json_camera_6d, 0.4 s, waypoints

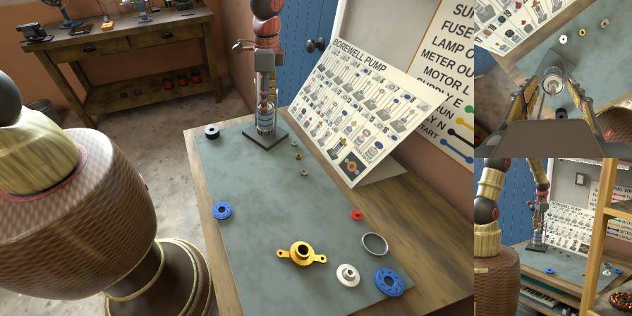R 92 -175 725, 8 69 72, -24 72 -65, 65. Base. Camera 555, -8 -69 -72
{"arm": {"position": [0.092, -0.175, 0.725], "rotation": [0.966, 0.121, -0.227, -0.243, 0.716, -0.654], "gripper": 0.065}, "base": [0.000, 0.000, 0.000]}

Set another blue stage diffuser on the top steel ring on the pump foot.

{"arm": {"position": [0.081, -0.213, 0.669], "rotation": [0.959, 0.144, -0.246, -0.273, 0.710, -0.649], "gripper": 0.065}, "base": [0.000, 0.000, 0.000]}
